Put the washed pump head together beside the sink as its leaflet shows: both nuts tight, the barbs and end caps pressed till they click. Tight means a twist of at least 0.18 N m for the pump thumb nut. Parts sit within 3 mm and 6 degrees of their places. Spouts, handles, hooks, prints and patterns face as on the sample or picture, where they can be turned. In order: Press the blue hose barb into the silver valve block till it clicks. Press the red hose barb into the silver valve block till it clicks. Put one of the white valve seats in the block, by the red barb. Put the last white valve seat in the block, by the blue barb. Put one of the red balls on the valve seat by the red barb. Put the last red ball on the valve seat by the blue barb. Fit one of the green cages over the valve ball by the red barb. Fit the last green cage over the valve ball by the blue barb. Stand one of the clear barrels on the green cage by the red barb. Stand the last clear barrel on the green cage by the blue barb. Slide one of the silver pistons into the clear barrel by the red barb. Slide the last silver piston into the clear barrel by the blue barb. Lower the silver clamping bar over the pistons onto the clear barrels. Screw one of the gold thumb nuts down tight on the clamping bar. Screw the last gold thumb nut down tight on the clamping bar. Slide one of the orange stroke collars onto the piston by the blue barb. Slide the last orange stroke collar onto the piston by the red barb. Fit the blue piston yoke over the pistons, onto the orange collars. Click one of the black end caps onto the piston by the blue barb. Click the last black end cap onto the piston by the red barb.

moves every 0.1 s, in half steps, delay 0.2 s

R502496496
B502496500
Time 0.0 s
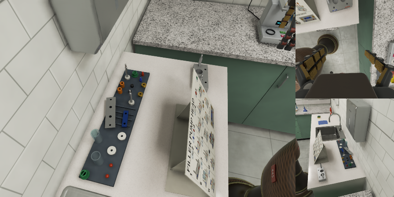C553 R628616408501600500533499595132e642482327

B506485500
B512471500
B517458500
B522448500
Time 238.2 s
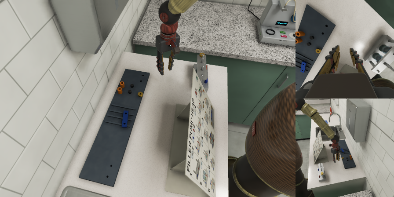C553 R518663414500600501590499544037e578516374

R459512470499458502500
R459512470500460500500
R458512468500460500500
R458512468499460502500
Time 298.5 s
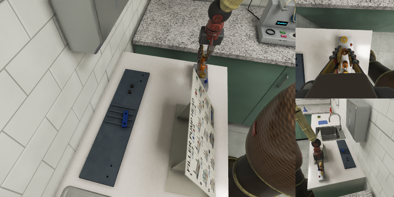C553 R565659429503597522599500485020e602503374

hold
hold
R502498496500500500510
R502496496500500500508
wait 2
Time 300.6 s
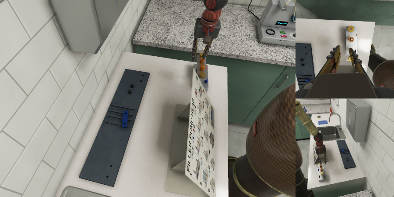C553 R554647419501599510599500486033e601496369

R410518430493496501500
R412522429
R412524431499496502500
R411526433
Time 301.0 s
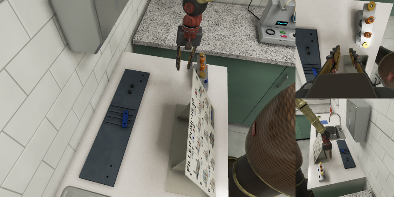C553 R536650406501600501599499488033e591500366

R411528433499496502500
R413530432
R412530434
R414530435500498504500
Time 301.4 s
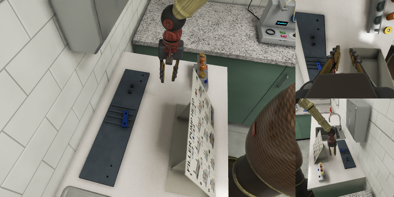C553 R516657391501600500600499491033e576509360

R414528435500496504500
R414530435
R413530436499496502500
R415532437499496502500
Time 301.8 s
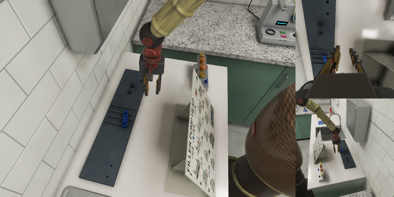C553 R500662379500600501600500492033e568515355

R419532439
R427530445498498504500
R441528457499498502500
R456526467
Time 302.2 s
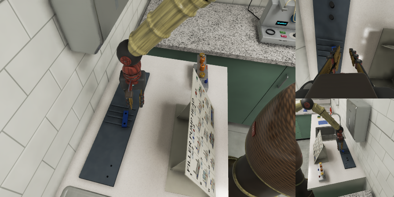C553 R483669366501600501600499495033e557526349

R474522480
R488516492
R500508500
R502500501
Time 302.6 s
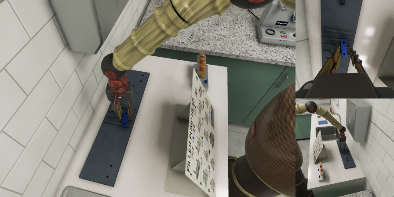C553 R473675358501600501600499496033e550535345

hold
hold
hold
hold
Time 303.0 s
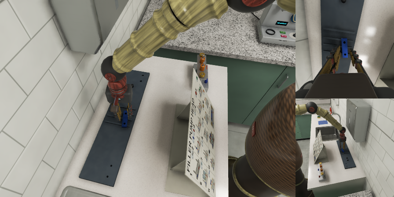C553 R472677358500600500600500496033e550536345

hold
R504496504
hold
Re481506506
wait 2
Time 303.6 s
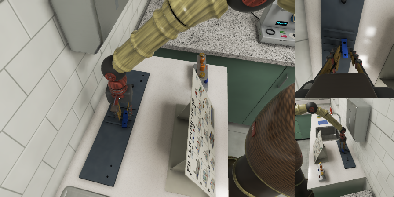C553 R472677359500600500600500496033e550536345

hold
R505506503
R505514503500498500500
R505522503
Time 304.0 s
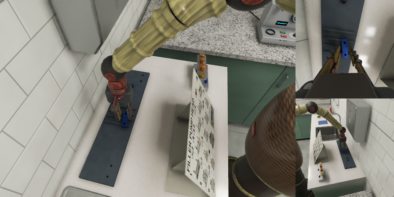C553 R472677359500600500600500496033e549536345

R502520501500498500500
R502514501
R503510499
hold
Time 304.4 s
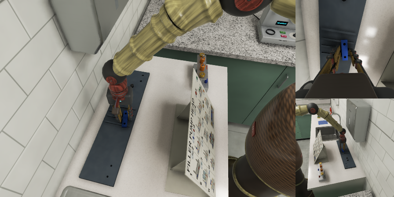C553 R472681359500600500600500497033e548539346

hold
hold
R504496502499500502483
hold
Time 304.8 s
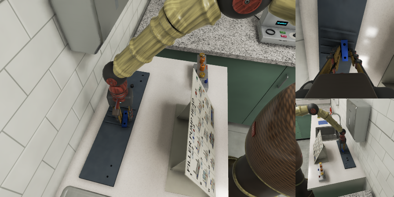C553 R472683359500600500600500497033e548540346

R504496502500500500500
hold
hold
hold
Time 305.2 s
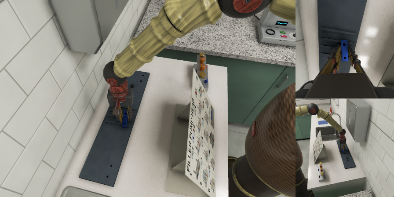C553 R472683359500600500600500497022e548540346

hold
R502496501500500500494
hold
hold
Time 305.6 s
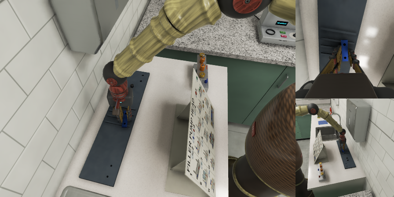C553 R472683359500600500600500497022e548540346

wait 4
R505484503
R512470508
R529456522
R553454538
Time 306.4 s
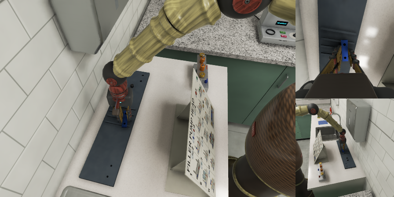C553 R472681359500600500600500497022e549538346

R574454553500502500500
R587456559498504499500
R589458563
R589460563501504498500
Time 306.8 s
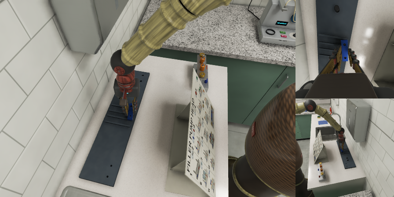C553 R481674365500600500600500497022e554529349

R588462565501504498500
R589464563501504498500
R588464565501504498500
R589464563501504498500
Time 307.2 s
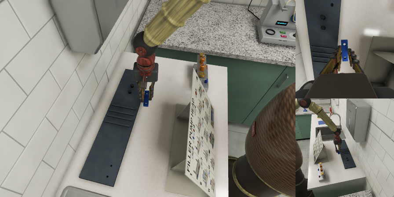C553 R498666378499600500600501494022e565518356

R591464564
R591464564501504498500
R591464564
R592466562501504498500
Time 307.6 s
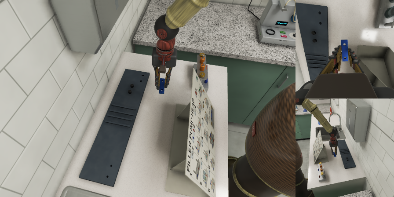C553 R516660391499600500600501491022e577509362

R592466562499504497500
R590466561
R592468562501504498500
R593472560
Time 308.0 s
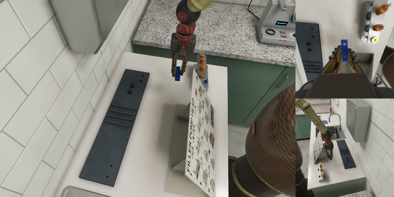C553 R534653403499600500599501488022e589501367

R590476557501504498500
R584480551
R571490542501502498500
R555498532
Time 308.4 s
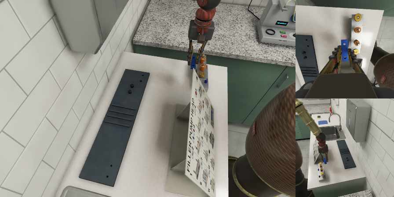C553 R552648416499600500599501486022e600496371

R536508518
R520510510
R508506502
R503500499
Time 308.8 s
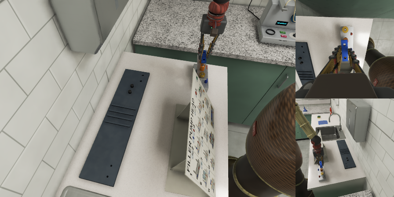C553 R564648423500600500599500485022e606496375

hold
hold
hold
hold
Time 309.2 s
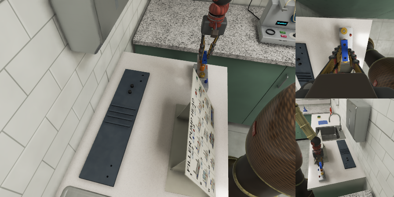C553 R564649424500600500599500485022e606496375

R500496496
R499496493
hold
hold
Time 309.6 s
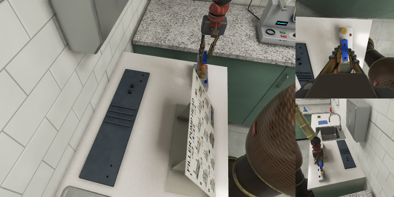C553 R564649424500600500599500485022e606496375

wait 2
R503498499
R503502499500498500500
R503506499500496500500
R503508499
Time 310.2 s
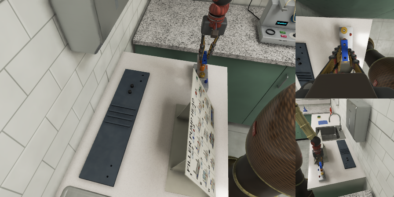C553 R564649423500600500599500485022e606496375

R501506498
R502506496
R502506496
R502508496
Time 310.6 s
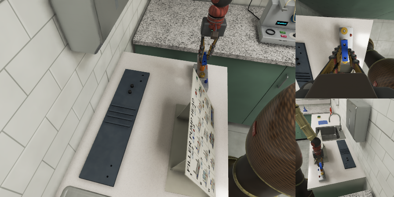C553 R564651424500600500599500487022e605498376

R501508498
R502508496
R502506496
R502506496
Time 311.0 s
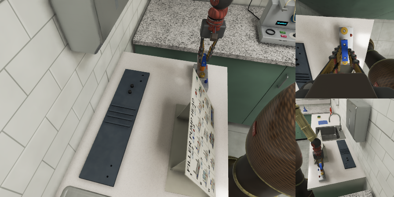C553 R564654424500600500599500487022e604499377

R501504498
hold
hold
R502498496500500500510
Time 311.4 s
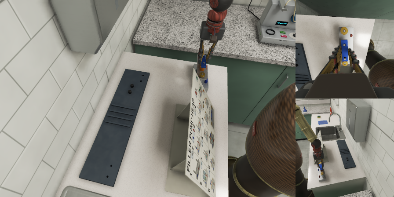C553 R564655424500600500599500487022e603500378

R502496496500500500506
hold
hold
hold
hold
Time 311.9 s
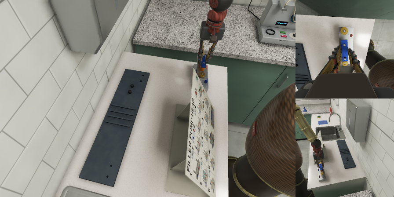C553 R564655424500600500599500487025e603500378

hold
R499482497
R495470497502500501500
R470466498505498503500
R443476494507494504500
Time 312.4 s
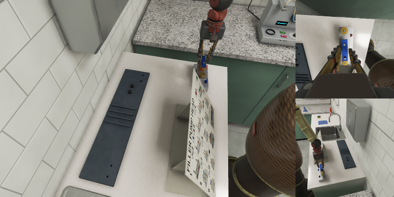C553 R564654424500600500599500487028e604499378

R411492489509490504500
R395510481512486504500
R390522474511484505500
R391524468511482505500
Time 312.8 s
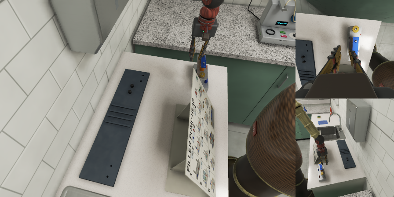C553 R551651422498600505600503492028e601498374

R395526465506482505500
R395526463503482504500
R395528465501482503500
R393530464501482503500
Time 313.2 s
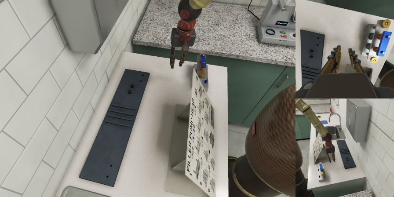C553 R529656416495599510600505504028e588505371

R393530464501482503500
R395530463498484504500
R395530465500484504500
R397532464500482504500
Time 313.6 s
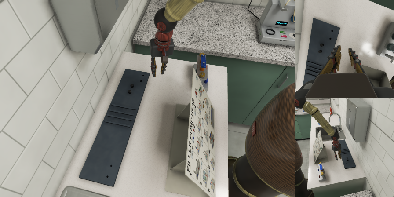C553 R504664408493599510598505518028e572517368

R401532466501482503500
R408532469499484502500
R423530475499488502500
R443528480
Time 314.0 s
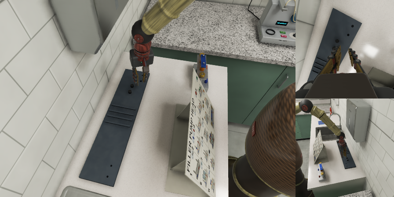C553 R486670402492599509596506528028e563526366

R468522488
R485516495499498502500
R498508499
R502500501500500500500
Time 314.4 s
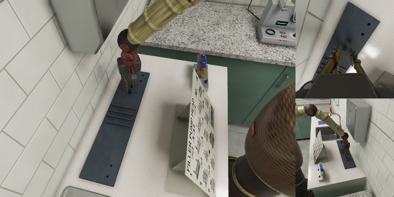C553 R475676398491599508595506531028e556536364

R504498502
hold
hold
hold
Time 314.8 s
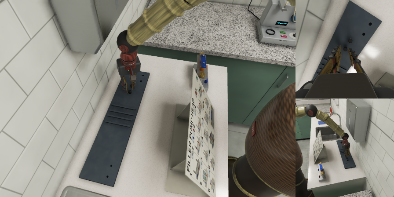C553 R475677398491599508595506532028e555537364

hold
R504496502
hold
R504496502
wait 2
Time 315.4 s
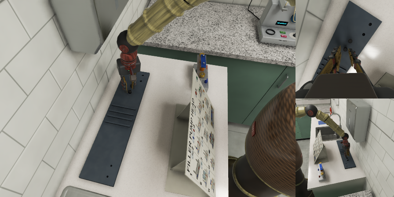C553 R475677398491599508595506532028e555538364

R503506499499504497500
R504514502497508492500
R502524501496508489500
R501526503497506492500
R503522499
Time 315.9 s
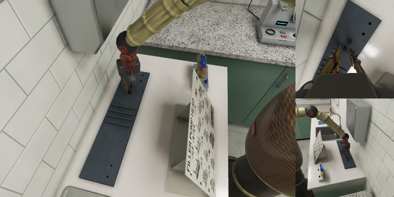C553 R475679398494600508596503529028e554540365

R504514500
hold
R504500500500500500500
hold
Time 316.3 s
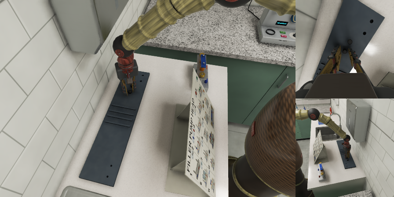C553 R475684399498600507596500527028e551545365

R503498499500500500479
hold
hold
hold
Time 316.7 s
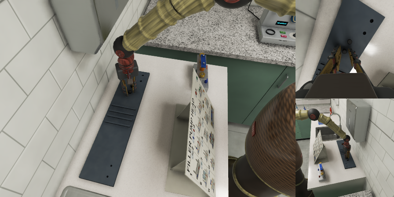C553 R475684399498600507596500527028e551546365

hold
hold
R502496501
hold
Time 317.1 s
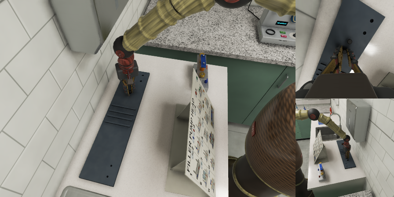C553 R475684399498600507596500527015e551546365

hold
hold
hold
hold
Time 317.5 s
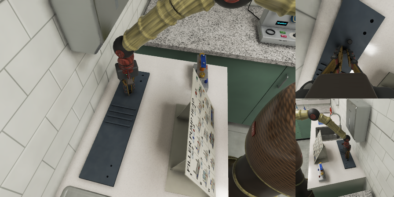C553 R475684399498600507596500527014e551546365

R506482501
R513468502
R537454507501504503500
R563452512501508503500
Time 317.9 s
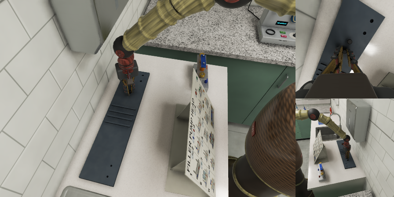C553 R475684399498600507596500527014e552545365

R588448517500512500500
R600448519499514497500
R606452522499516497500
R606454522499516497500
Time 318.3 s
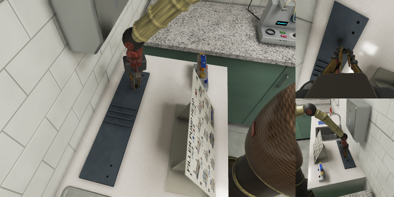C553 R485675401497600507597502522014e559532366

R607456523499516497500
R608456521499516497500
R608456521499516497500
R608454521499516497500
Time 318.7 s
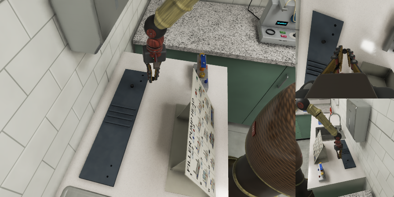C553 R506666405498600507599501512014e571518368

R606456520499516497500
R606458520499516497500
R606458520499516497500
R608460521499514497500
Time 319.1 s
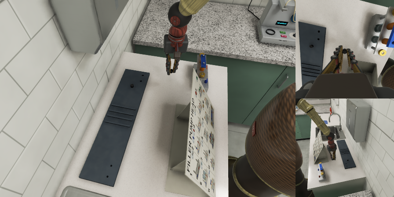C553 R528657410499600507600501501014e584506369

R604462521501514498500
R597468517501514498500
R582478514501512498500
R566490511
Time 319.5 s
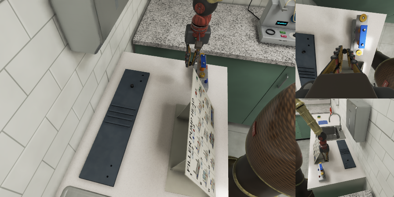C553 R549650414500600507600501491014e598497368

R544502506
R523508503
R509506500
hold
